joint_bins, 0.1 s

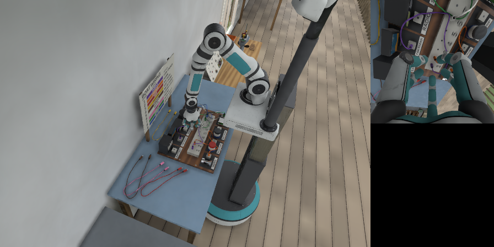R joints -18 42 131 -14 12 -117, 378 89 1011, -7 -8 -99, -85 53 2, 42, tips 0 -29 147, 28 -9 146, 17 23 147, -17 23 147, -28 -9 147. Torso joints 954. Base. Camera 84 1070 2196, 22 -62 -76, -93 -38 4

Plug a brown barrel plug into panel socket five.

116 131 118 130 136 118 67 128 128 128 128 128 128 128 128 128 128 128 128 128 128 128 128 128 128 128
